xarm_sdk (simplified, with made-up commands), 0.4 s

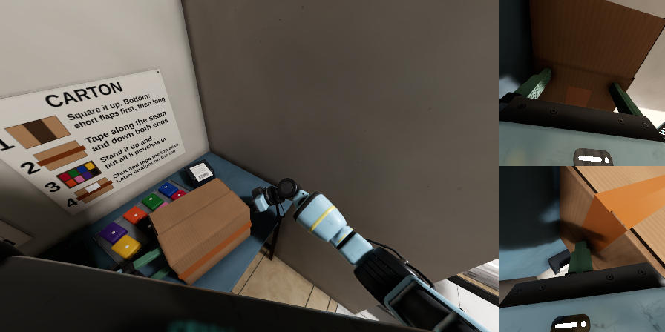R 470 102 97, -7 83 -56, -88 21 42, 0. L 250 296 94, 75 -66 -1, 0 -1 100, 110. Base. Head 9 41. Camera 95 12 650, 74 11 -66, 15 -99 0
right.set_servo_cartesian([470.5, 102.4, 97.0, 143.1, 45.7, -131.8])
right.set_gripper_position(0)
left.set_servo_cartesian([249.5, 296.2, 93.8, 90.5, -0.2, 48.5])
left.set_gripper_position(850)
base.move(0.0, 0.0, 0.0)
head.move(8.5, 41.3)

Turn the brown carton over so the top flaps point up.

right.set_servo_cartesian([466.1, 108.5, 120.3, 142.4, 45.6, -131.8])
right.set_gripper_position(1)
left.set_servo_cartesian([255.2, 294.9, 116.9, 91.8, -6.4, 47.9])
head.move(8.7, 41.4)
